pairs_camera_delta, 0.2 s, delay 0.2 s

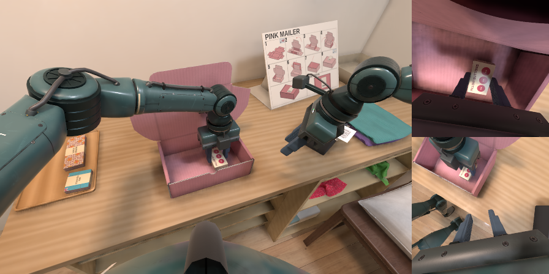R 205 18 479, -33 54 78, 49 -61 62, 36. L 36 60 613, 0 71 70, 94 -24 24, 44. Base. Head 0 45. Camera 506, 0 -71 -70

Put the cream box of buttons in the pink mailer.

R: position x=+0 y=+0 z=+0 | L: position x=+0 y=+6 z=+6 rotation rx=+0.4 ry=+0.0 rz=+0.0 grip=+15 | base forward=+0 left=+0 turn_left=+0.0
